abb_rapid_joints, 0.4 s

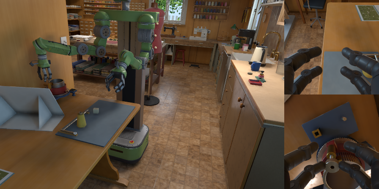R joints 26 16 75 17 52 -137 137, 547 -424 199, 1 0 -100, -36 -93 0, 40, tips 18 -28 147, 18 28 147, -18 19 145, -18 -18 145. L joints 0 -21 84 55 20 -73 110, 681 194 277, 82 0 -57, 0 -100 0, 32, tips 18 23 147, 18 -24 147, -18 -24 146, -18 24 147. Torso joints 692. Base. Camera 1635 678 706, -87 -27 -40, -32 95 5
T_ROB_R: MoveAbsJ [26.0,15.8,74.8,17.2,52.0,-137.0,137.0], vmax, fine, tool0;
T_ROB_R: g_MoveTo 39.8;
T_ROB_R: Set_thumb [18.4,-28.1,146.7];
T_ROB_R: Set_index [18.4,27.6,146.7];
T_ROB_R: Set_middle [-18.4,19.2,144.8];
T_ROB_R: Set_ring [-18.4,-18.2,144.8];
T_ROB_L: MoveAbsJ [-0.3,-21.2,83.7,54.7,20.1,-72.9,110.4], vmax, fine, tool0;
T_ROB_L: g_MoveTo 31.7;
T_ROB_L: Set_thumb [18.2,23.5,146.9];
T_ROB_L: Set_index [18.4,-24.2,146.7];
T_ROB_L: Set_middle [-18.4,-23.6,146.2];
T_ROB_L: Set_ring [-18.4,23.6,146.6];
Set_torso [691.6];
Set_base [0.0,0.0,0.0];

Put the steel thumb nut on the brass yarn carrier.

T_ROB_R: MoveAbsJ [25.8,15.2,74.5,17.7,51.6,-136.4,136.7], vmax, fine, tool0;
T_ROB_R: g_MoveTo 40.4;
T_ROB_R: Set_thumb [18.4,-28.9,146.2];
T_ROB_R: Set_index [18.4,27.9,146.8];
T_ROB_R: Set_middle [-18.4,13.8,143.2];
T_ROB_R: Set_ring [-18.4,-13.0,143.1];
T_ROB_L: g_MoveTo 32.1;
T_ROB_L: Set_index [18.4,-24.9,146.0];
T_ROB_L: Set_middle [-18.4,-24.1,146.2];
T_ROB_L: Set_ring [-18.4,23.8,146.7];
Set_base [0.0,0.1,0.0];
